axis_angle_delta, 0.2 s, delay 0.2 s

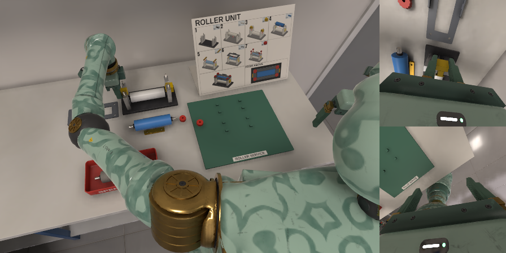R 350 -177 1067, 0 0 -100, -9 -100 0, 110. L 527 538 941, 0 0 -100, 96 30 0, 27. Base. Camera -5 225 1584, 52 3 -85, 7 -100 0

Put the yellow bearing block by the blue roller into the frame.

left position: 0.0 0.1 -1.0; rotation: 0.83 0.55 0.05 0.2; gripper: 1.7
base: 0.0 0.0 0.0
